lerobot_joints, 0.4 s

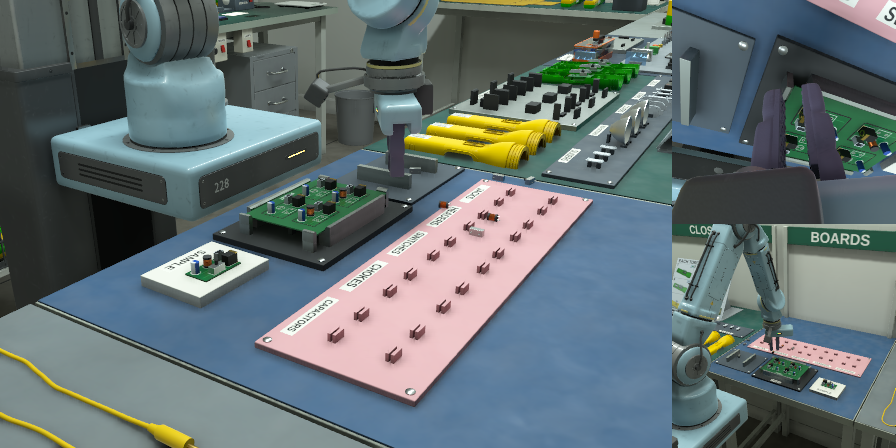R joints 11 28 7 129 -10 24 -42, 454 -35 59, 4 3 -100, 56 -83 0, 12. Torso joints 489. Base. Camera 839 -766 319, -50 78 -38, 84 54 0
{"j1.pos": 11.3, "j2.pos": 28.2, "j3.pos": 6.6, "j4.pos": 128.7, "j5.pos": -10.2, "j6.pos": 24.3, "j7.pos": -42.4, "grip.pos": 17, "t1.pos": 488.9, "forward.pos": 0.0, "left.pos": 0.0, "turn_left.pos": 0.0}

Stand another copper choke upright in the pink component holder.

{"j1.pos": 21.6, "j2.pos": 29.5, "j3.pos": 19.6, "j4.pos": 136.7, "j5.pos": 8.4, "j6.pos": -6.4, "j7.pos": -28.9, "grip.pos": 17, "t1.pos": 488.9, "forward.pos": 0.1, "left.pos": 0.0, "turn_left.pos": 0.0}
